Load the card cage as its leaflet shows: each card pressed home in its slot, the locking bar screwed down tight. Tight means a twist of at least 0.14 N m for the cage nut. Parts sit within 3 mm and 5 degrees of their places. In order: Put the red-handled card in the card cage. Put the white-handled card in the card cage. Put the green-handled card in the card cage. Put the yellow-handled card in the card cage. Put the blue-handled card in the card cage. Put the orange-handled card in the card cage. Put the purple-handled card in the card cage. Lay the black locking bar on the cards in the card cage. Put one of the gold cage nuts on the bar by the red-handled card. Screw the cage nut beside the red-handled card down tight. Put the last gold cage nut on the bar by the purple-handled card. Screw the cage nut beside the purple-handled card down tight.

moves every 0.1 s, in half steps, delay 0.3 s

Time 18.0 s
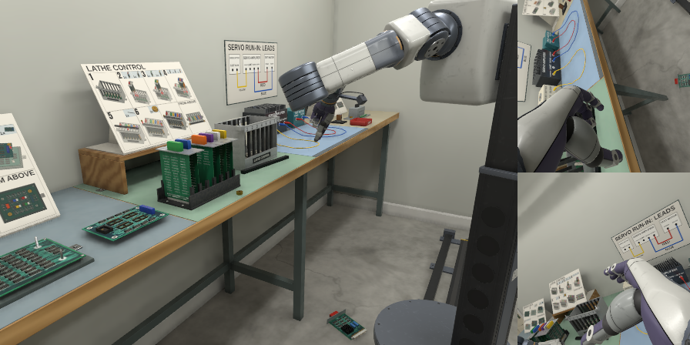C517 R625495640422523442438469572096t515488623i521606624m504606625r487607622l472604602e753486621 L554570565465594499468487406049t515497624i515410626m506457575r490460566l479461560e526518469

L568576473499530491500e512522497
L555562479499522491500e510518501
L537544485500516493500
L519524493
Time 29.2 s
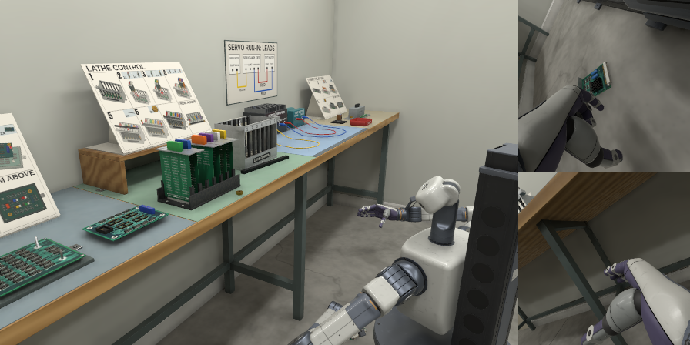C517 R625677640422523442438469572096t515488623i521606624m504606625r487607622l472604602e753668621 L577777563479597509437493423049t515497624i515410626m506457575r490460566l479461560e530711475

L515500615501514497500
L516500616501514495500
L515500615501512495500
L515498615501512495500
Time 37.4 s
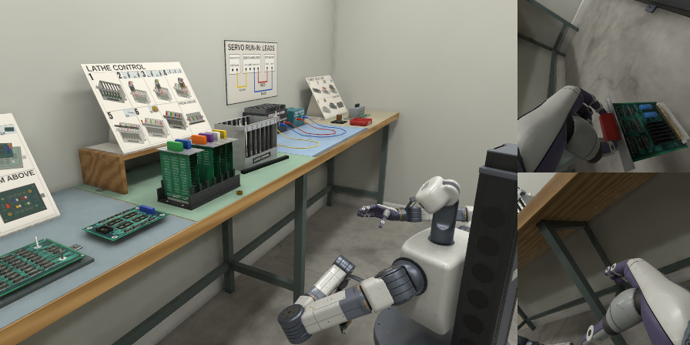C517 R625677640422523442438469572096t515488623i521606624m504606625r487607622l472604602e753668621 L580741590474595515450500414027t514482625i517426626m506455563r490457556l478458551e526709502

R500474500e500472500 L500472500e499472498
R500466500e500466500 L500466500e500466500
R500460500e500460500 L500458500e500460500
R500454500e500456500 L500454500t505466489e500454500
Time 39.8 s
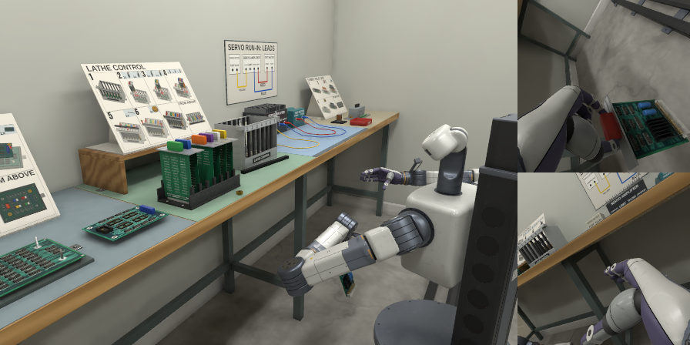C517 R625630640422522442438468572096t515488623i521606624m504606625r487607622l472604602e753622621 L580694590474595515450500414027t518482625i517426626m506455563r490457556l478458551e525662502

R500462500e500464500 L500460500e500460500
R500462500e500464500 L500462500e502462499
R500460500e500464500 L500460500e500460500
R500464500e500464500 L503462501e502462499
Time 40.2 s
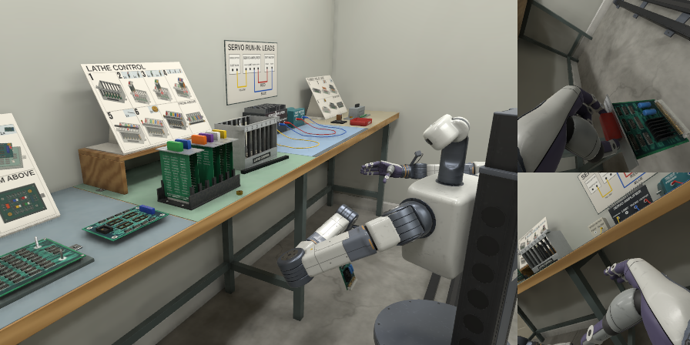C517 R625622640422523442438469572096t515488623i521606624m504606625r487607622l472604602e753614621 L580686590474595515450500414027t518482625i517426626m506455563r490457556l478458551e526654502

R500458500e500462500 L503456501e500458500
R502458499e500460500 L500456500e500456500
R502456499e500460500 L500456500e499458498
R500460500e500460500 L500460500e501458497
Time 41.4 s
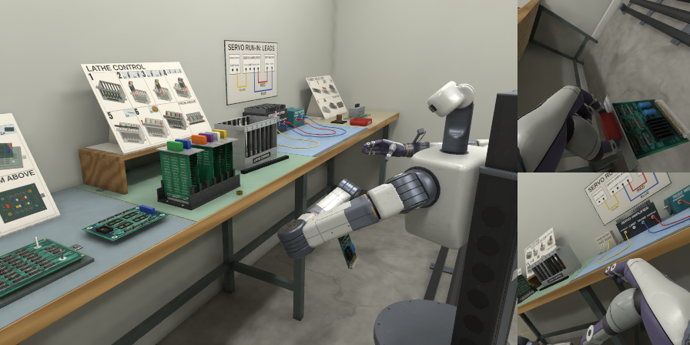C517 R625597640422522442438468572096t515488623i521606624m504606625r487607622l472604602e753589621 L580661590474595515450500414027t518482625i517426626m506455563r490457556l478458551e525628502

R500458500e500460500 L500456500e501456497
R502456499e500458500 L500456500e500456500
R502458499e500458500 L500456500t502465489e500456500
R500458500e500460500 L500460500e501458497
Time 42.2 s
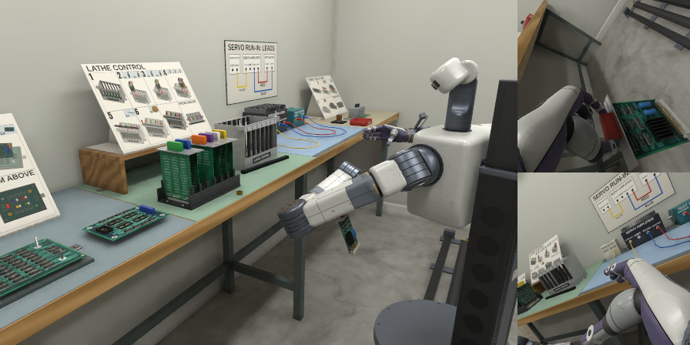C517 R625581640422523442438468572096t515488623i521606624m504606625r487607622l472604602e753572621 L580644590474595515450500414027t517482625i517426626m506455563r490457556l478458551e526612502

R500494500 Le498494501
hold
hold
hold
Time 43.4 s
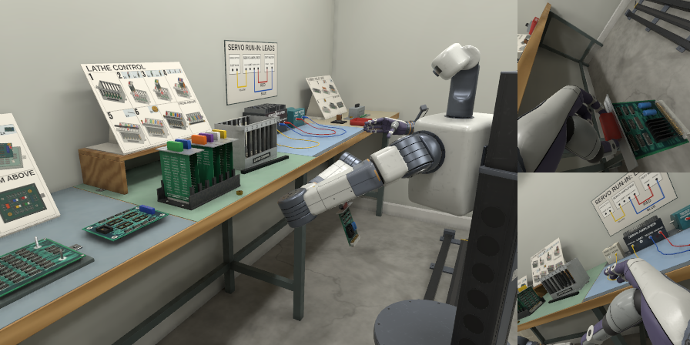C517 R625574640422523442438468572096t515488623i521606624m504606625r487607622l472604602e753565621 L580637590474595515450500414027t517482625i517426626m506455563r490457556l478458551e526605502

R500442500e500454500 L500442500e498450504
R500450500e500458500 L500450500e498456501
R499462498e500462500 L502460499e500460500
R500462500e500462500 L502460499e500460500
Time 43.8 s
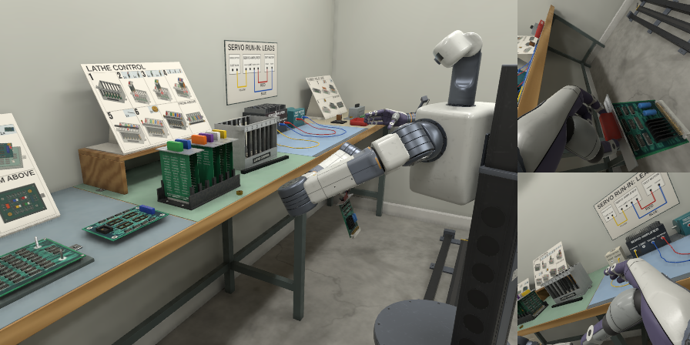C517 R625564640422523442438469572096t515488623i521606624m504606625r487607622l472604602e753556621 L580627590474595515450500414027t517482625i517426626m506455563r490457556l478458551e526595502

R500460500e500462500 L502458499e500460500
R500460500e500464500 L500458500e500460500
R502466499e500464500 L501464502e502462499
R502460499e500462500 L501460502e502458499
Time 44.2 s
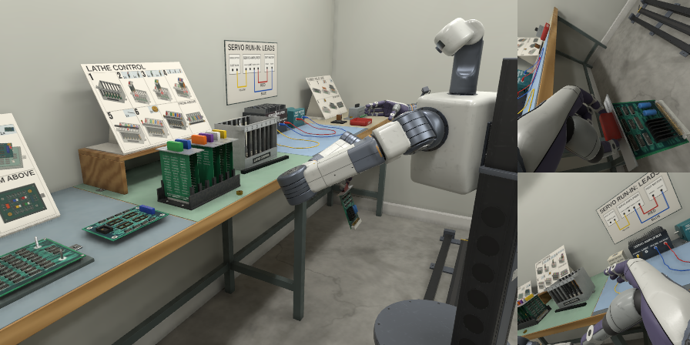C517 R624554640422523442438469572096t515488623i521606624m504606625r487607622l472604602e753545621 L580617590474595515450500414027t517482625i517426626m506455563r490457556l478458551e525585502

R500454500e500458500 L500454500e500454500
R500456500e500460500 L500454500e499456498
R500458500e500460500 L500458500e501458497
R500456500e500458500 L500456500e499456498
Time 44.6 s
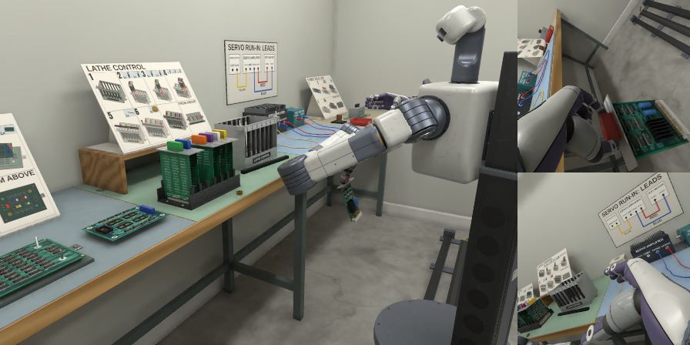C517 R625547640422523442438469572096t515488623i521606624m504606625r487607622l472604602e753539621 L580611590474595515450500414027t517482625i517426626m506455563r490457556l478458551e526579502

R500458500e500460500 L500458500e499458498
R500460500e500462500 L502458499e499460498
R500460500e500462500 L502458499e500458500
R500458500e500462500 L500456500e500458500
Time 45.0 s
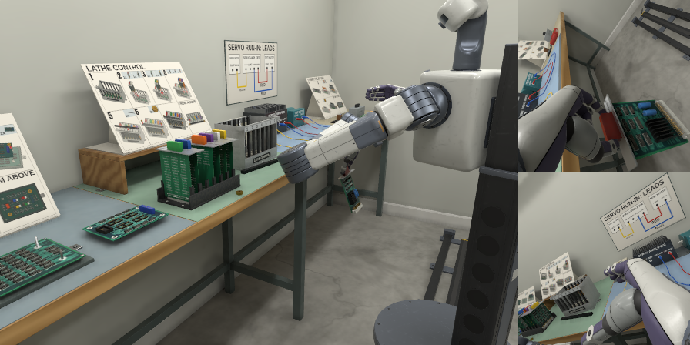C517 R624538640422523442438469572096t515488623i521606624m504606625r487607622l472604602e753530621 L580602590474595515450500414027t517482625i517426626m506455563r490457556l478458551e526570502

R502462499e500464500 L500460500e501460497
R502460499e500462500 L500458500e501458497
R500456500e500458500 L500458500e499456498
R500456500e498460501 L500458500e500458500
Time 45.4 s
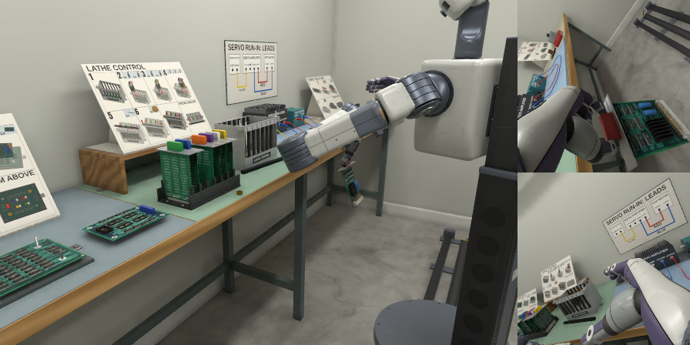C517 R624530640422522442438468572096t515488623i521606624m504606625r487607622l472604602e753522621 L580593590474595515450500414027t517482625i517426626m506455563r490457556l478458551e525562503

R500462500e500462500 L500460500e500460500
R500462500e500462500 L500460500e502460499
R500460500e500462500 L502458499e502458499
R500458500e500460500 L502456499e500456500
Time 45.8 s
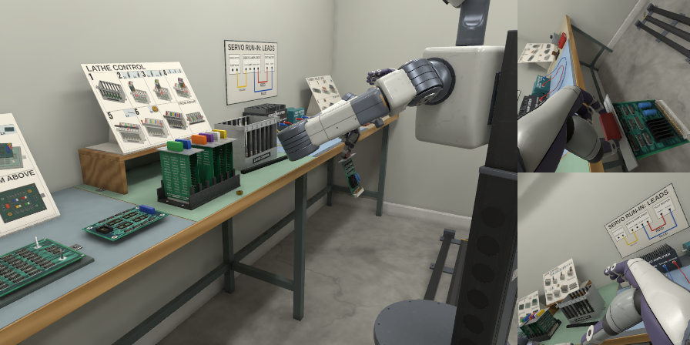C517 R625521640422523442438468572096t515488623i521606624m504606625r487607622l472604602e753512621 L580584590474595515450500414027t517482625i517426626m506455563r490457556l478458551e526552502

R502458499e500460500 L502456499e500458500
R500456500e500460500 L500456500e500458500
R500458500e500462500 L500458500e500460500
R500464500e500464500 L500462500e500460500
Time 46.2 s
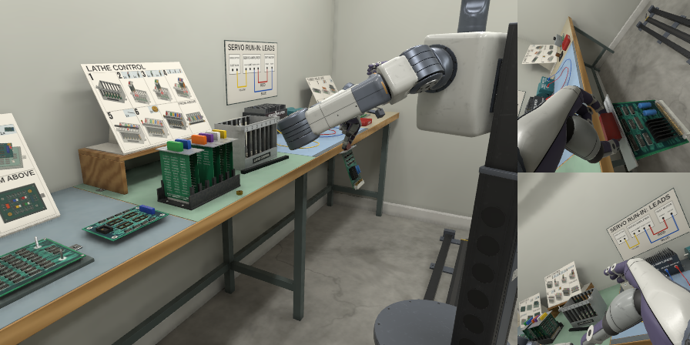C517 R624514640422523442438468572096t515488623i521606624m504606625r487607622l472604602e753506621 L580577590474595515450500414027t517482625i517426626m506455563r490457556l478458551e526546502

R500464500e500464500 L500462500e501460497
R500460500e500460500 L500458500e500458500
R502460499e500460500 L500458500e500458500
R502462499e500462500 L500462500e501460497
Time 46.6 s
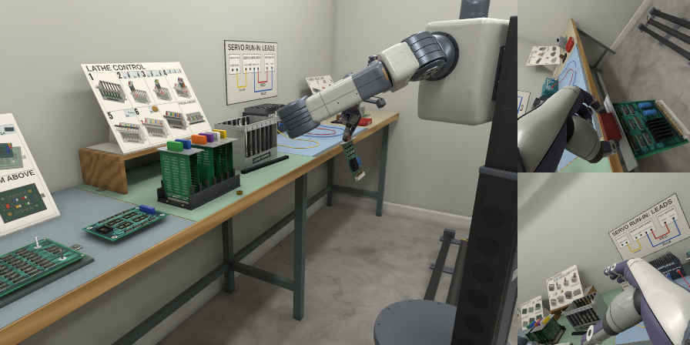C517 R624505640422523442438468572096t515488623i521606624m504606625r487607622l472604602e753498621 L580569590474595515450500414027t517482625i517426626m506455563r490457556l478458551e526538502

R500470500e498462501 L500470500e502462496
R500480500e498470501 L500478500e502472496
R500488500e500484500 L502488499e501486497
hold
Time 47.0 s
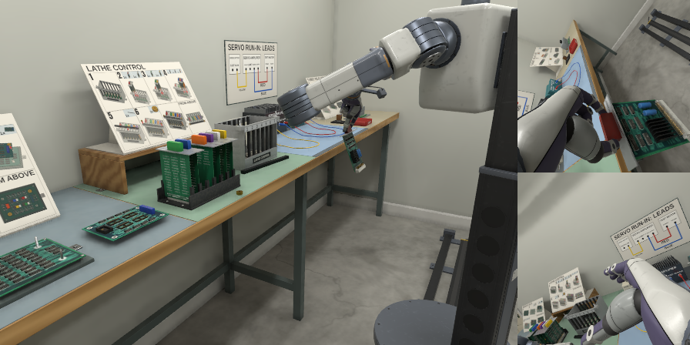C517 R625497640422523442438468572096t515488623i521606624m504606625r487607622l472604602e753488621 L580560590474595515450500414027t517482625i517426626m506455563r490457556l478458551e526528502

hold
hold
hold
L488480503500496500500t504463488i503535488
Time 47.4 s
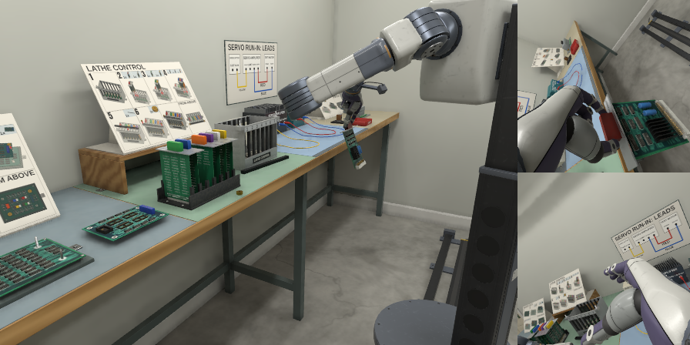C517 R625495640422523442438469572096t515488623i521606624m504606625r487607622l472604602e753486621 L580558590474595515450500414027t517482625i517426626m506455563r490457556l478458551e526526502

L475460505500492500500t504462487i503536487
L461440509500488500500i502537487
L452428510500484500500t505462486i500537486
L445422510500482500500
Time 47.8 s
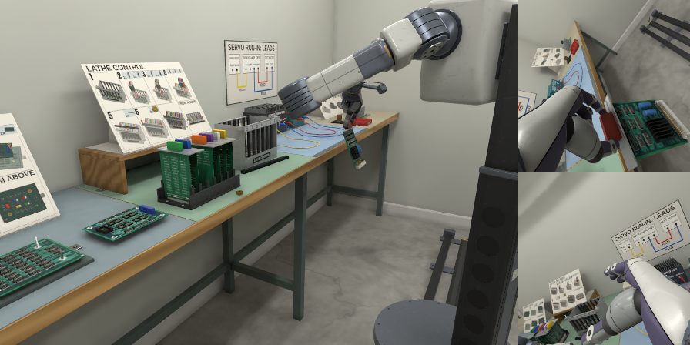C517 R625495640422523442438469572096t515488623i521606624m504606625r487607622l472604602e753486621 L579556590473595515451500413027t517482625i520426626m506455563r490457556l478458551e525524502

L443422506501480502500i506536487
L441426503501478502500
L436428499499476503500t499463487i504537486
L431430494500474504500t505463487i490538485
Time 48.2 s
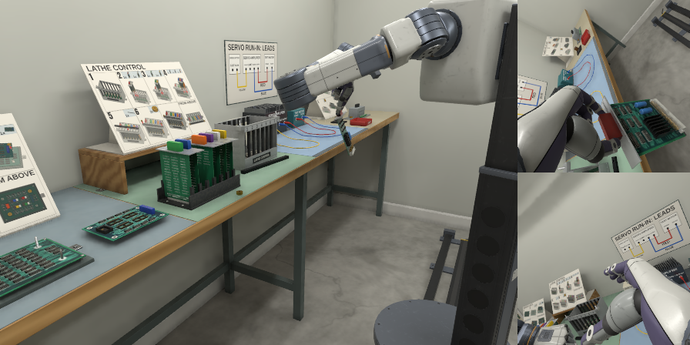C517 R625495640422523442438469572096t515488623i521606624m504606625r487607622l472604602e753486621 L569542592472595512461500408026t520481624i514425625m506455563r490457556l478458551e522516503

L428434489499472505500t512464487i490538484
L424440485500470507500t511463487i502538486
L422442479500468507500t504462487i506536488
L418444477500466507500
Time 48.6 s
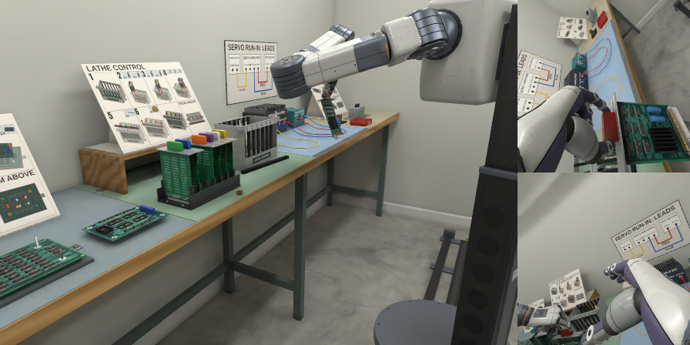C517 R625495640422523442438469572096t515488623i521606624m504606625r487607622l472604602e753486621 L556528591468594508477500403026t516481624i515425625m506455563r490457556l478458551e519509501

L415448474498464508500t497462487i502537487
L415450474499464510500t501462487i495539485e492464479
L416448473499466510500t505463487i492539484
L416450476499464510500t510463487
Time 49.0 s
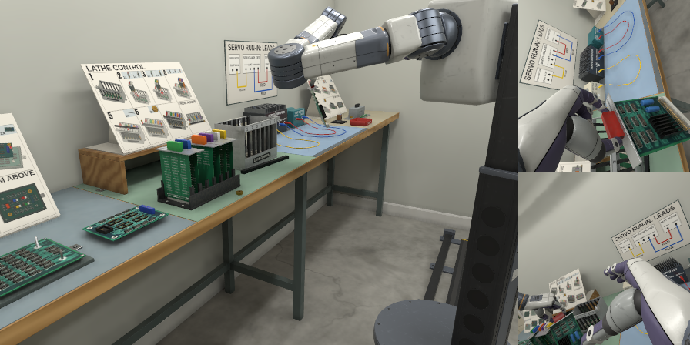C517 R625495640422523442438469572096t515488623i521606624m504606625r487607622l472604602e753486621 L539517587463593499500499400026t519481624i527425626m506455563r490457556l478458551e517502497

L416454480497464511500t508463487i501539486
L415464486497464511500
L416472492496464512500t501462487i504537487
L416482499493462511500
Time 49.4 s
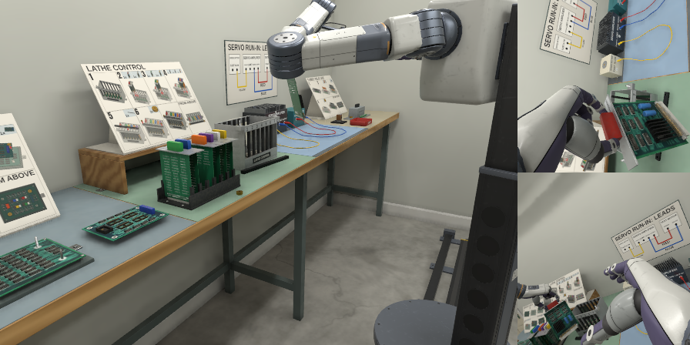C517 R625495640422523442438468572096t515488623i521606624m504606625r487607622l472604602e753486621 L522507581458590489525499403026t521481624i517425626m506455563r490457556l478458551e516496495

L418490507493462511500t496462487i505536487
L421496512493462511500t498463487i498538485
L423502516491464512500
L421504517491464512500t499462487i506536487
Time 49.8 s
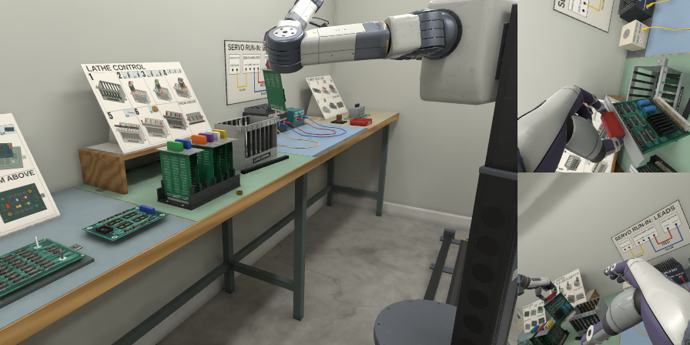C517 R625495640422523442438469572096t515488623i521606624m504606625r487607622l472604602e753486621 L507502579456587476546498411027t523482624i523426626m506455563r490457556l478458551e516494498

L422506518491464512500
L422508518491464512500t498462487i502538486
L426510516491466512500t505463487i489538484
L444526512493474509500t512463487i490539483
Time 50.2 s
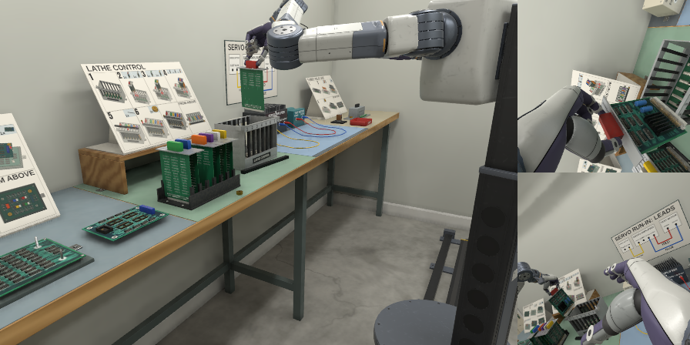C517 R625495640422523442438469572096t515488623i521606624m504606625r487607622l472604602e753486621 L490502581459582460567498426027t522481624i518425626m506455563r490457556l478458551e517492507

L466542509496484505500t510463487i501538485e506506522
L484550505
L496542500
L502526499501500502500t498462487i503536487
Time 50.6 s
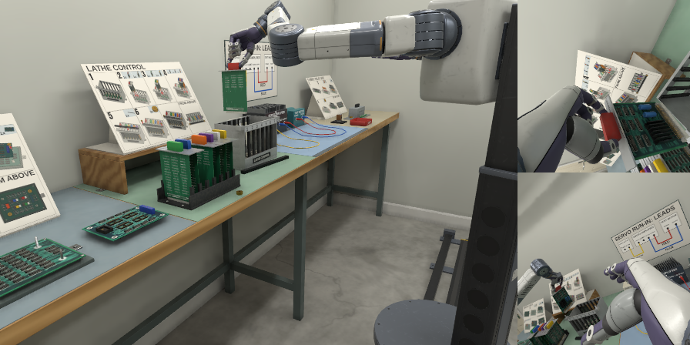C517 R624495640422523442438469572096t515488623i521606624m504606625r487607622l472604602e753486621 L476505583464576446583499444026t518481624i518425626m506455563r490457556l478458551e519491517

hold
Li500537486
Lt503462487i492538484
L500498500t509463487i491539483
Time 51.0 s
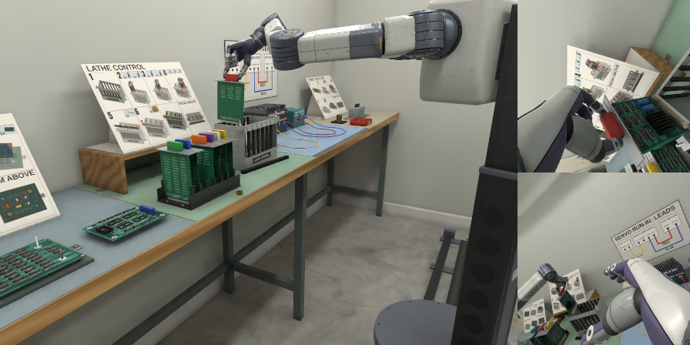C517 R624495640422523442438469572096t515488623i521606624m504606625r487607622l472604602e753486621 L474513584465575444585500447027t524482624i520426626m506455563r490457556l478458551e519494517

Li498539485
Li504536487
Lt499462487
hold
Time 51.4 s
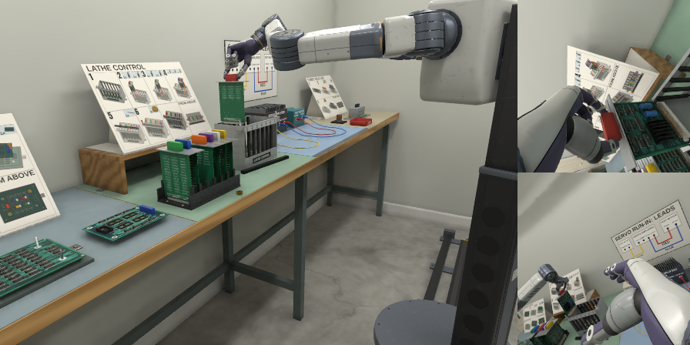C517 R625495640422523442438469572096t515488623i521606624m504606625r487607622l472604602e753486621 L474513584465575445585500447027t519482624i516426626m506455563r490457556l478458551e519494517

Lt495462487
L500498500499502498500
L499500498497506495500
L495500496493512492500t495463488i506536487
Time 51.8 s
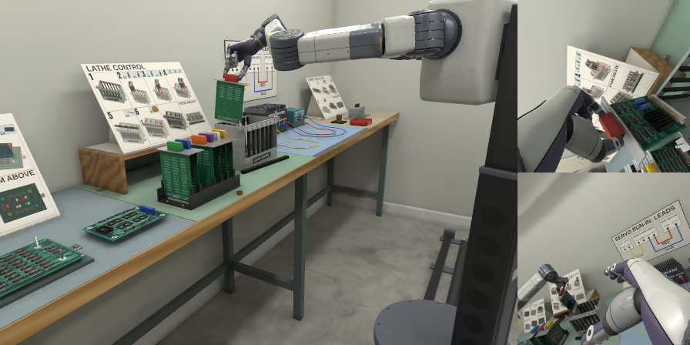C517 R625495640422523442438469572096t515488623i521606624m504606625r487607622l472604602e753486621 L474513584465575445585500447026t525481624i514426626m506455563r490457556l478458551e519494517

L491502493491518489500
L490504492490518487500
L491506493491516489500
L495508496495510491500t506462487i496537485
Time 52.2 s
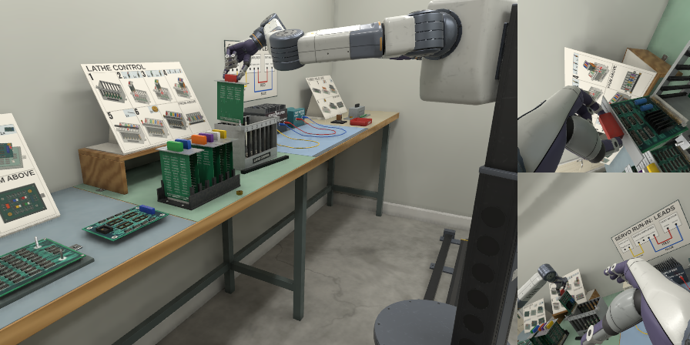C517 R625495640422523442438469572096t515488623i521606624m504606625r487607622l472604602e753486621 L474514584464575444581495442027t521482624i519426626m506455563r490457556l478458551e519494516

L499514498
L500518500t510463487
L502518499
L502516499
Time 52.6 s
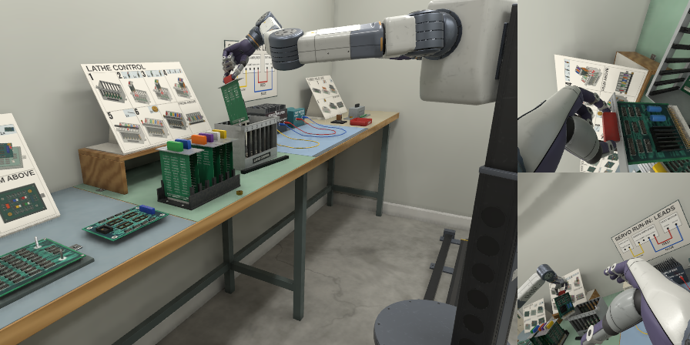C517 R624495640422523442438469572096t515488623i521606624m504606625r487607622l472604602e753486621 L472515582464575444575487435026t512481624i523426626m506455563r490457556l478458551e518494514

hold
hold
L499514498t510463487
hold
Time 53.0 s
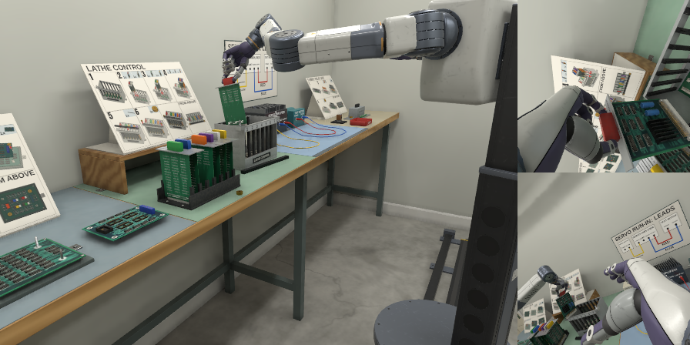C517 R625495640422523442438468572096t515488623i521606624m504606625r487607622l472604602e753486621 L472517583464575444575487435026t514481624i517425626m506455563r490457556l478458551e518495514

L501512497
L501502497
L501488497
L499478498
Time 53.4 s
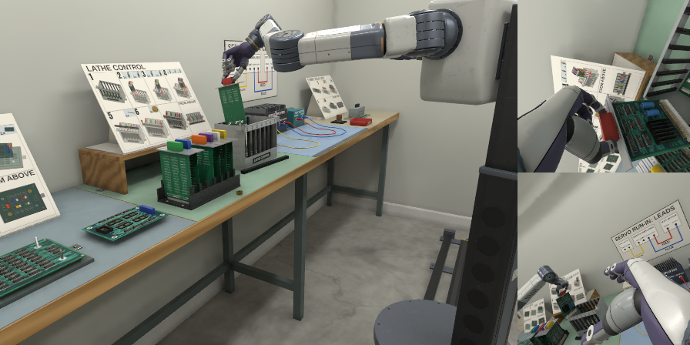C517 R625495640422523442438468572096t515488623i521606624m504606625r487607622l472604602e753486621 L472517583464575444575487435026t514481624i517425626m506455563r490457556l478458551e519495514

L500472500
L503478501
L503486501t499462487i504537486
hold
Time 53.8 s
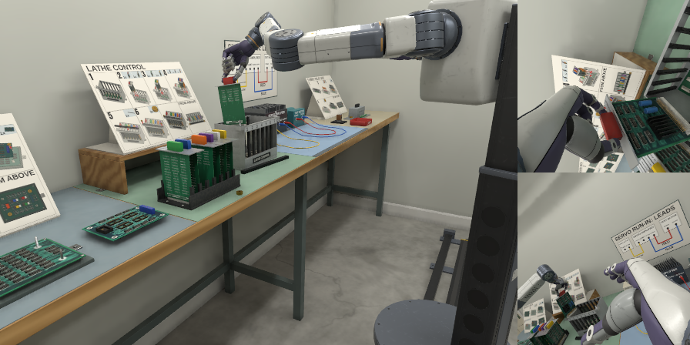C517 R624495640422523442438469572096t515488623i521606624m504606625r487607622l472604602e753486621 L472514582465575444575486435027t522481624i517425626m506455563r490457556l478458551e518493515

hold
Lt497463487
hold
Lt496463487
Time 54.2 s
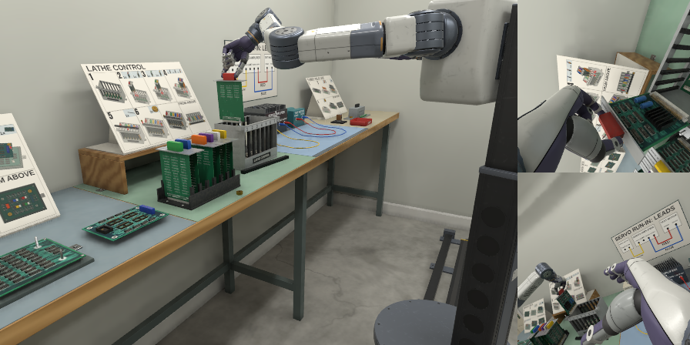C517 R625495640422523442438469572096t515488623i521606624m504606625r487607622l472604602e753486621 L472512582465575444575487435026t524481624i514426625m506455563r490457556l478458551e518493515

hold
Lt496463487
hold
L500502500t496463487
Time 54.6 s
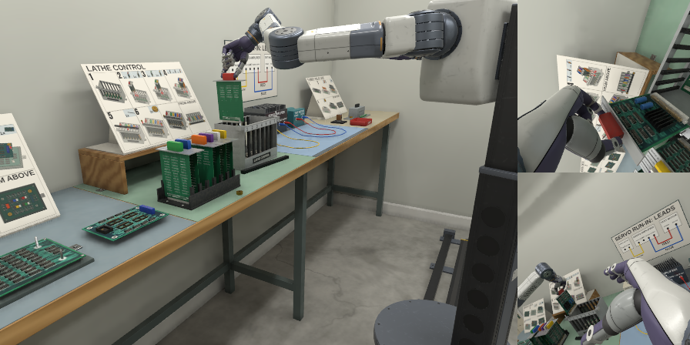C517 R625495640422523442438469572096t515488623i521606624m504606625r487607622l472604602e753486621 L472512582465575444575487435026t522481624i514426625m506455563r490457556l478458551e518493515

L503506501500496504500
L503512501501494506500
L503516501501492506500
L500518500500494504500
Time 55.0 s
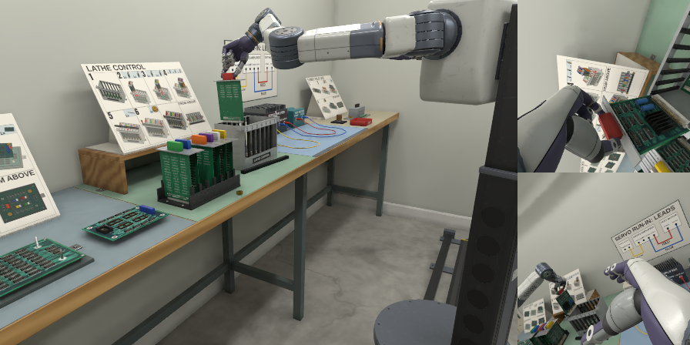C517 R624495640422523442438469572096t515488623i521606624m504606625r487607622l472604602e753486621 L472512582465575444575487435026t519481624i514425625m506455563r490457556l478458551e518493515

L501520502
L502520499t499463488i507538486
L502524499500500500500
L501524497
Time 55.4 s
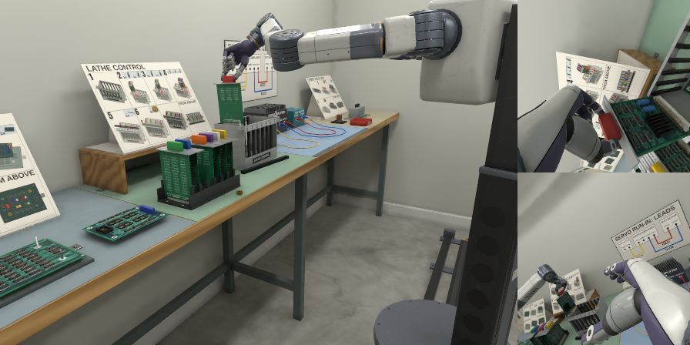C517 R625495640422523442438469572096t515488623i521606624m504606625r487607622l472604602e753486621 L472515582464574443578490438026t517481624i514425625m506455563r490457556l478458551e519494515

Lt507464488
hold
hold
L500502496t511464488
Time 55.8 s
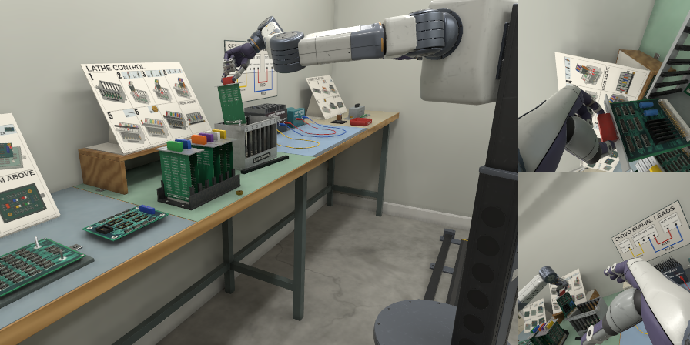C517 R625495640422523442438468572096t515488623i521606624m504606625r487607622l472604602e753486621 L472517583463574444578492438026t508480624i514425625m506455563r490457556l478458551e519496515

L500490496e498486497
L500480496
L498472497
L500478500
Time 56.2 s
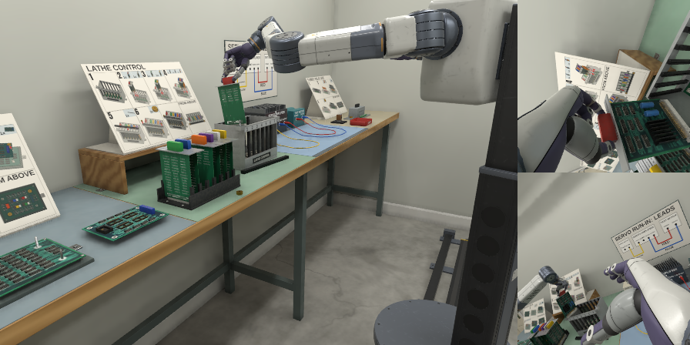C517 R625495640422523442438469572096t515488623i521606624m504606625r487607622l472604602e753486621 L473516583464574443578491438026t511481624i514425625m506455563r490457556l478458551e519495515

hold
L503496501
hold
hold
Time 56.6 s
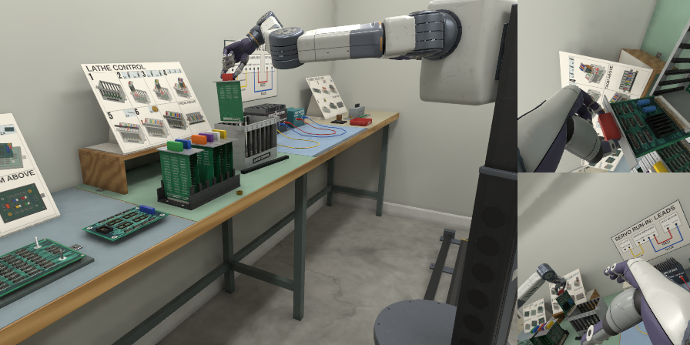C517 R624495640422523442438469572096t515488623i521606624m504606625r487607622l472604602e753486621 L472513582464574443578491439027t516481624i514425625m506455563r490457556l478458551e519493515

L501504502502494503500t501463487
L505508504504490507500
L507514508505488509500
L506514506505490509500
